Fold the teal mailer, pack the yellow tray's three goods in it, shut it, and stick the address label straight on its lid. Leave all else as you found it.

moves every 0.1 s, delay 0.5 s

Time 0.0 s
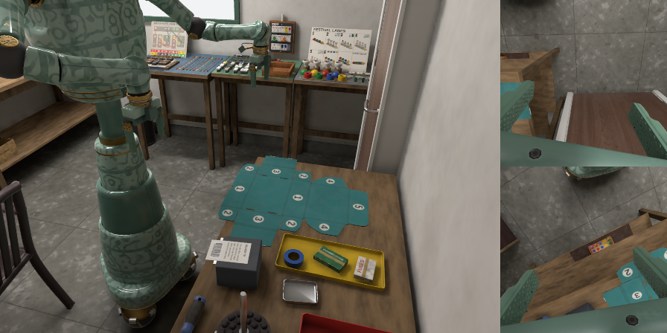C532 R421627487501600500549500587110e363552448 L509631634500600501549499587110e439577654

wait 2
R500499502501501500500
R500499505503503500500
R500498509505505500500e501497499
R501497512507506500500e501496499 L499499500
R502495516509508500500e501497499
R502494519511511500500e501497499
R503492522513513501500e502496499
R504489525515515502500e501496499
R505486528516518503500e501496499
R507483530518520503500e501495498
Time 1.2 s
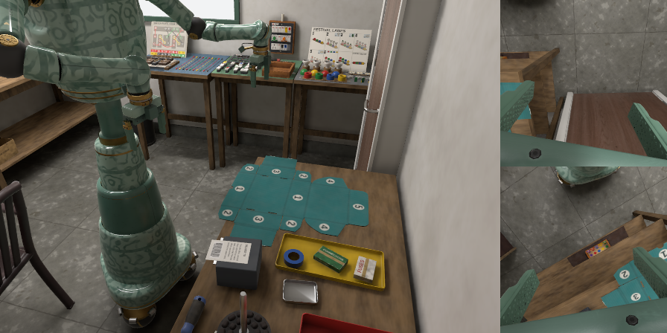C532 R422626490501600506554494584110e363552448 L509631634500600501549499587110e439577654

R509479532520522505500e501495498
R510475532522525507500e501494498
R514470532524527509500e500492497
R517466530526529511500e500492497
R521462528528531513500e500494498
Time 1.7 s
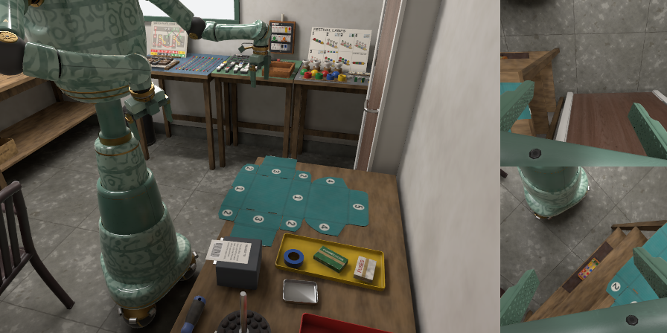C532 R424622502503595530573478564110e364550447 L509631634500600501549499587110e439577654

R524459524529533515500e500494498
R527457518530534518500e499493497
R531455512532536521500e500494498
R534454505533536523500e500493498
R537456498535536525500e500493498
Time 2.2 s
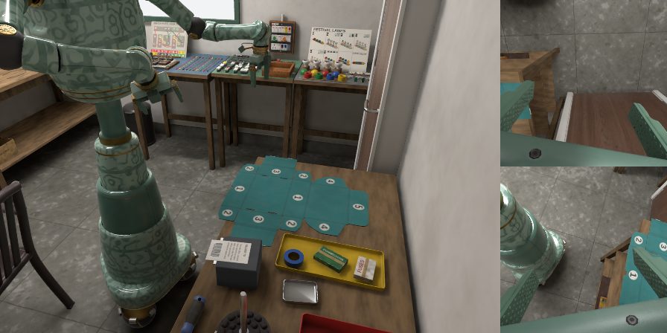C532 R430608519512577562596474513110e365546446 L509631634500600501549499587110e439577654

R538459490536537527500e500492498
R539464482537537529500e500492498
R537471474538537530500e500492498
R535478468538537531500
R531486463538537531500
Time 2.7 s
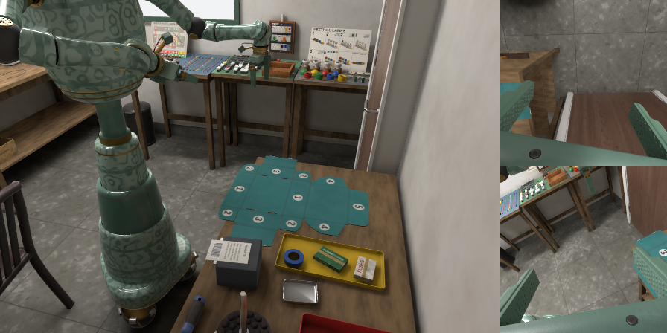C532 R445585528537545581585519450110e365542445 L509631634500600501549499587110e439577654

R527494459538538531500
R520502458538538531500
R513509458537537530500
R506516459536537529500
R498520462534537529500e500492499
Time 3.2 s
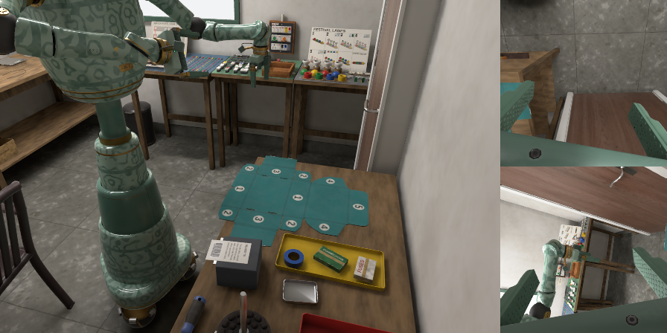C532 R465568518571523566517586452110e366537444 L509631634500600501549499587110e439577654

R490524467532536529500e501490499
R484525471530535528500e501489499
R478525476527534527500e500491499
R473524481525533526500e500491499
R469523487522531525500
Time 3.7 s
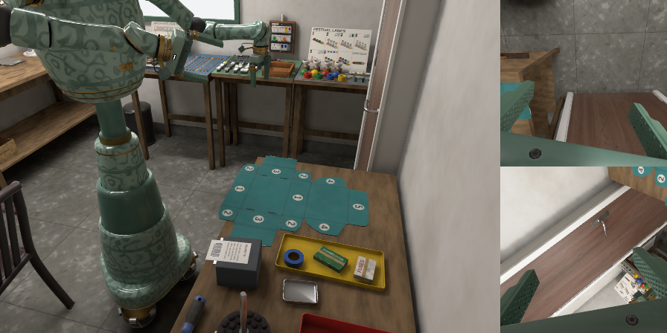C532 R475569496588536530456585529110e365533443 L509631634500600501549499587110e439577654

R466520491519529525500
R465515495517528524500
R465512498514526522500
R465510500512523521500e500496500
R467507502510520520500
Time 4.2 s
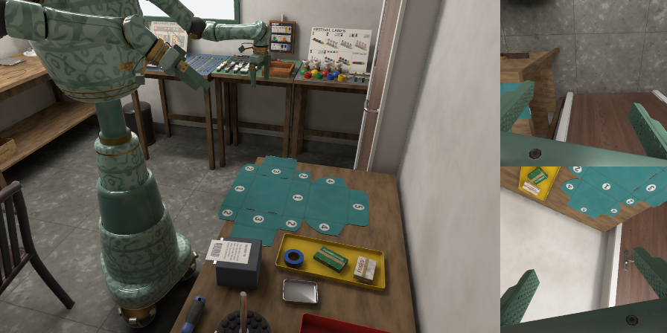C532 R466582482573569506466528590110e365528443 L509631634500600501549499587110e439577654

R469504503509518518500
R472502504507516516500e500496500
R475500505505514514500e501496500
R478499505504511513500e501496500
R482498504504509511500e500498500
